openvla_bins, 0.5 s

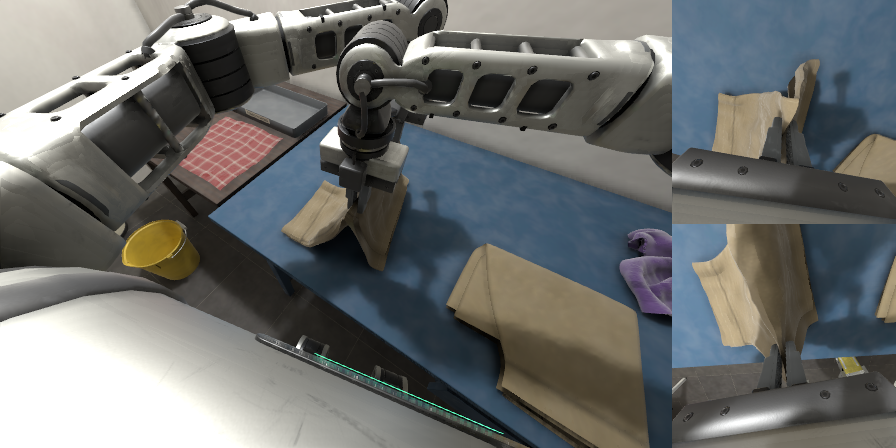R 37 -36 393, 0 57 82, 90 35 -25, 8. L 116 -170 487, 0 57 82, 90 35 -25, 8. Base. Head 20 55. Camera 1248, 0 -57 -82

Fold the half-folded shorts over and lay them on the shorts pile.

130 100 84 127 126 126 9 128 99 85 128 125 125 8 128 128 128 128 128
